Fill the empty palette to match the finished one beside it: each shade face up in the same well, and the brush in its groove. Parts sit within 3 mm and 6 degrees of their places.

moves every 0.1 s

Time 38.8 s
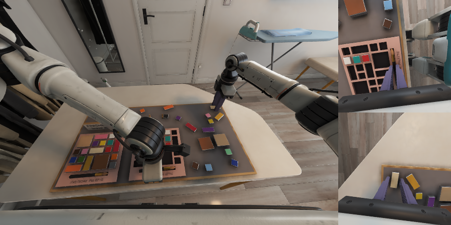C550 R566622362500600500500500400036e596554293 L489620279500600500509500400010e424522301 E500550

R500503500 L500503500
L500501500
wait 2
R500500500500500500482 L500500500500500500510
L500500500500500500508
hold
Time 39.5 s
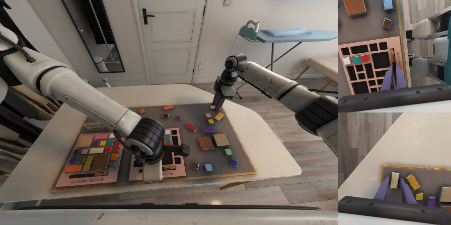C550 R566622362500600500500500400036e596555293 L489621279500600500509500400010e424522301 E500550

hold
hold
hold
hold
R500500500500500500493 L500496500
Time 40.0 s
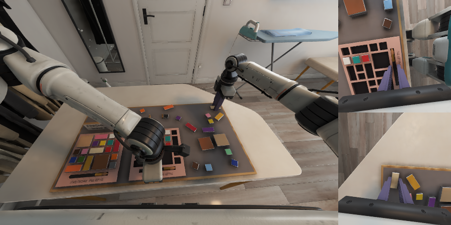C550 R566622362500600500500500400024e596555293 L489621279500600500509500400018e424522301 E500550

L500490500
R497492498 L498486502500498500500
R493481495 L495484505500494500518
R485479489500499500500 L489487510500486500500
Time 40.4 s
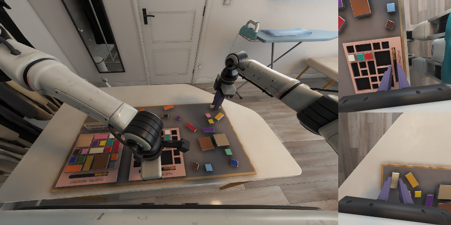C550 R565619361500600500500500400024e597553293 L488615280500600500513500401018e421519300 E500550

R477488482 L483492516500479500500
R468495476 L476496522500472500500
R461497471499499500500 L471497527500465500500e466496485
R455496466499498500500 L467497530500460500500e466496482
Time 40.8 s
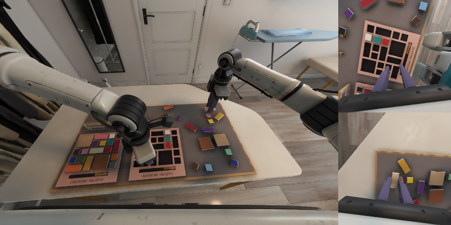C550 R552615351500600500501500400024e598554292 L478612289501600500552500415036e408517295 E500550

R452497464 L465497532500458501500
R451498464499498500500 L464497534500457501500
R451499464 L464498534500456500500
R451499463499499501500 L464499533500456500500e478500483
